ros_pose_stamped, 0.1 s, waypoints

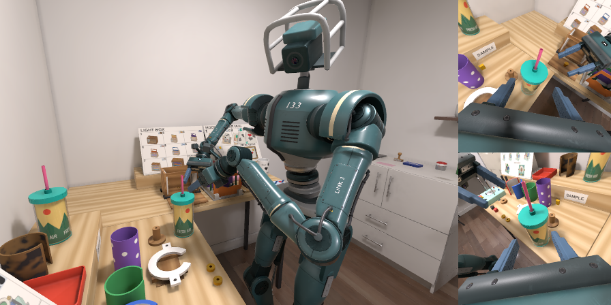R 337 -274 180, 54 65 -53, 76 -65 -1, 66. L 365 -112 227, 36 -70 -62, -89 -46 0, 77. Base. Camera 599 570 517, -44 -87 -23, -89 45 2
right_pose: {position: {x: 0.3374, y: -0.2737, z: 0.1802}, orientation: {x: -0.794, y: -0.365, z: -0.438, w: 0.208}}
right_gripper: {position: 0.0662}
left_pose: {position: {x: 0.3648, y: -0.1120, z: 0.2269}, orientation: {x: 0.769, y: -0.469, z: 0.370, w: 0.227}}
left_gripper: {position: 0.0766}
base: {forward: 0.0000, left: 0.0000, turn_left: 0.000}

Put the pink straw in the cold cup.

right_pose: {position: {x: 0.3374, y: -0.2737, z: 0.1800}, orientation: {x: -0.794, y: -0.365, z: -0.438, w: 0.208}}
left_pose: {position: {x: 0.3620, y: -0.1080, z: 0.2289}, orientation: {x: 0.771, y: -0.469, z: 0.369, w: 0.223}}
base: {forward: -0.0001, left: -0.0001, turn_left: 0.000}
